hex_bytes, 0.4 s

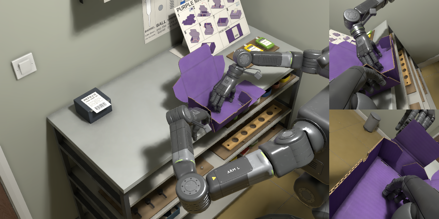R 225 1261 1363, -3 100 2, -71 -1 -70, 73, tips 14 1 124, 21 90 125, 4 89 125, -13 90 122, -27 91 109. L 106 1198 1156, 9 99 14, -54 17 -83, 73, tips 15 -3 125, 21 -90 126, 4 -91 125, -13 -91 121, -27 -89 109. Base. Camera 2177, -2 68 73, 100 3 0

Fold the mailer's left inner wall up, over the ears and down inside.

7F77FF80580080080064A80080080080080080080080080080080080080080080075D6A577987B874A6B3D0800800800800800800800800800800800800800800800800800800
